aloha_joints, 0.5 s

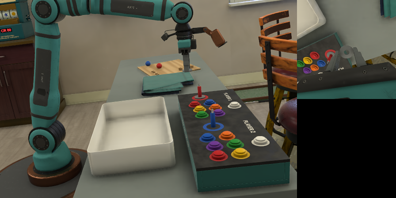R joints 17 10 93 0 77 3, 721 -203 915, 0 0 -100, 34 94 0, 39. Base. Camera 393 -1473 1238, 11 94 -32, 98 -16 -12
[0.299, 0.166, 1.626, 0.004, 1.348, 0.048, 0.36, 0.000, 0.000, 0.000]

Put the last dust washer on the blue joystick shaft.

[0.502, 0.248, 1.520, -0.002, 1.371, -0.153, 0.32, 0.000, 0.000, 0.000]
